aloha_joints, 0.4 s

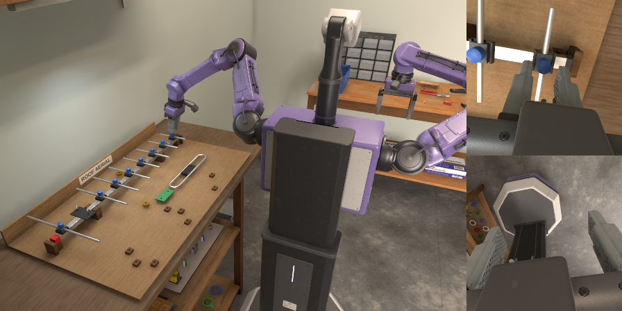R joints 151 51 60 117 -12 -115 95, 381 -188 300, 0 0 -100, 0 -100 0, 94. L joints 136 17 -69 99 57 -51 11, 271 694 113, 0 21 -98, 100 0 0, 27. Torso joints 645. Base. Camera -956 -151 859, 78 35 -52, 40 -91 -1
[2.375, 0.304, -1.196, 1.730, 0.998, -0.890, 0.187, 0.28, 2.631, 0.895, 1.053, 2.043, -0.207, -1.999, 1.658, 1.00, 0.645, 0.000, 0.000, 0.000]

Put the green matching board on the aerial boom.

[2.393, 0.279, -1.224, 1.725, 0.992, -0.938, 0.215, 0.29, 2.631, 0.897, 1.052, 2.044, -0.207, -1.999, 1.658, 1.00, 0.645, 0.000, 0.000, 0.000]
